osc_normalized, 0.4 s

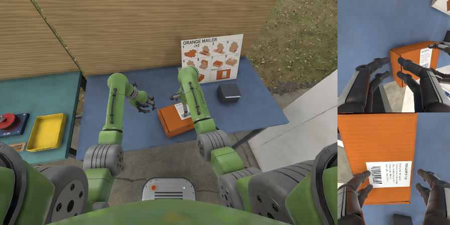R 548 -88 892, 1 0 -100, 93 36 1, 102, tips 18 -59 147, 18 59 147, -18 59 147, -18 -59 146. L 523 106 921, 10 -42 -90, 20 -88 43, 15, tips 18 15 147, 18 -15 147, -18 -15 147, -18 15 147. Base. Head 0 60. Camera 100 0 1599, 50 0 -87, 0 -100 0

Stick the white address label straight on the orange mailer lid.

[0.020, 0.007, -0.005, 0.006, -0.013, 0.001, -0.21, 0.000, 0.052, 0.001, 0.000, -0.092, 0.000, 0.000, -0.092, 0.000, 0.000, 0.096, 0.000, 0.000, 0.000, 0.000, 0.000, 0.000, 0.000, 0.77, 0.000, 0.000, 0.000, 0.000, 0.000, 0.000, 0.000, 0.000, 0.000, 0.000, 0.000, 0.000, 0.000, 0.000, 0.000, 0.000, 0.000]
